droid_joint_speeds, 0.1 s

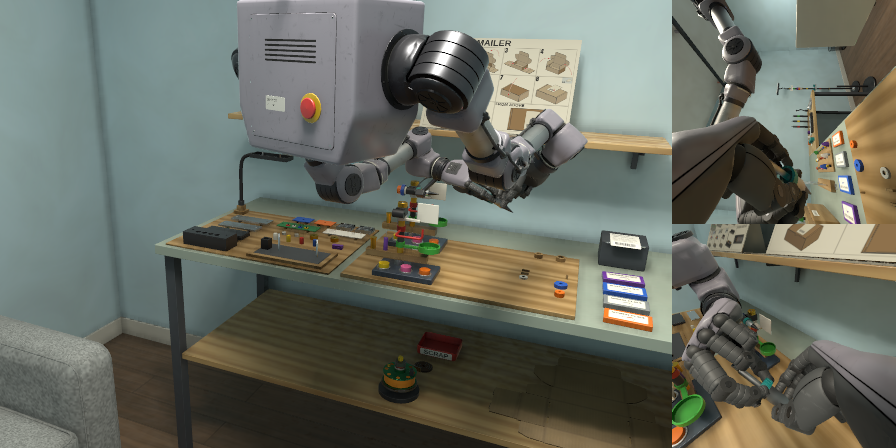R joints 51 -9 53 35 -95 -24, 618 -44 983, -44 27 -86, 66 75 -10, 11, tips 13 32 125, 22 59 125, 5 58 126, -12 43 56, -28 40 51. L joints 30 -6 78 73 -88 -123, 594 -22 994, 53 -68 -50, 58 72 -37, 17, tips 15 -29 124, 22 -61 125, 5 -61 124, -12 -43 56, -28 -40 51. Torso joints 591. Base. Camera -745 -732 1377, 69 65 -30, 69 -72 2

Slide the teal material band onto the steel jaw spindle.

[0.00, 0.00, 0.00, 0.00, 0.00, 0.00, 1.00, 0.000, 0.000, 0.000, 0.000, 0.000, 0.000, 0.000, 0.000, 0.000, 0.000, 0.000, 0.000, 0.000, 0.000, 0.000, -0.01, 0.01, 0.03, 0.01, -0.01, 0.02, 0.97, 0.000, 0.000, 0.000, 0.000, 0.000, 0.000, 0.000, 0.000, 0.000, 0.000, 0.000, 0.000, 0.000, 0.000, 0.000, 0.000, 0.000, 0.000, 0.00]
